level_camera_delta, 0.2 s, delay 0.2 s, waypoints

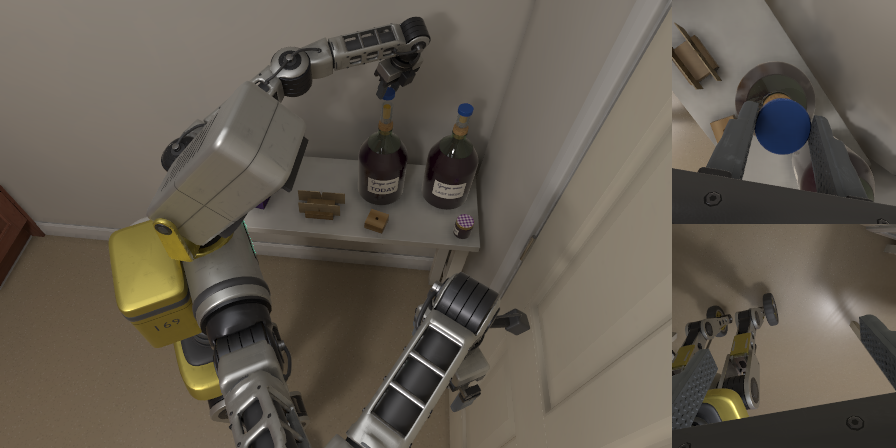R 140 709 241, 0 100 0, 37 0 -93, 110. L 120 817 1021, -20 94 27, 81 1 59, 40. Camera 1221, -2 81 58, 100 2 0

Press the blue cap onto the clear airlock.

R500500500500501500500 L501507502500500500490
